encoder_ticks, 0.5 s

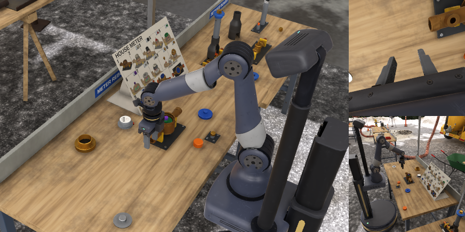R joints -12 24 99 -1 56 11, 442 76 121, 1 -1 -100, 1 -100 1, 46. Torso joints 506. Base. Camera -198 1167 1314, 34 -68 -64, -87 -49 6
1917,2326,3174,2040,2687,2178,46,506,0,0,2048

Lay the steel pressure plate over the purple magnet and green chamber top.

1713,2372,3144,2043,2671,2381,46,506,0,0,2048
